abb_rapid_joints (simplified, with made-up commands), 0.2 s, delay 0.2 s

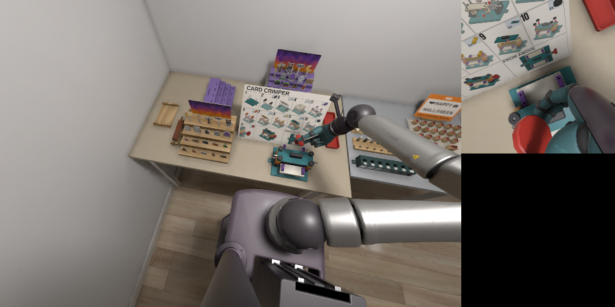R joints 78 68 73 110 125 -57 -104, 432 -68 221, -26 76 -60, 45 -45 -77, 48, tips 15 15 124, 24 79 125, 6 79 125, -10 43 56, -22 42 51. Torso joints 867. Base. Camera 2 163 881, 42 8 -90, 19 -98 0
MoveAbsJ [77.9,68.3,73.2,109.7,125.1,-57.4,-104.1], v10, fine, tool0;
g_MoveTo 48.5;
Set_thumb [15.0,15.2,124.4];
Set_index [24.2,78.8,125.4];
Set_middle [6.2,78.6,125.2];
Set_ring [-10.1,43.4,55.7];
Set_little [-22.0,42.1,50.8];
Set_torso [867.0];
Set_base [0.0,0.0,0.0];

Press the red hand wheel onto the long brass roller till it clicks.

MoveAbsJ [88.4,83.9,71.3,93.6,135.0,-68.6,-121.1], v400, fine, tool0;
g_MoveTo 33.9;
Set_thumb [17.0,44.3,117.3];
Set_index [22.8,62.6,122.7];
Set_middle [6.3,63.3,121.3];
Set_ring [-10.3,43.7,55.5];
Set_little [-21.7,42.1,50.7];
Set_base [0.1,0.2,0.0];
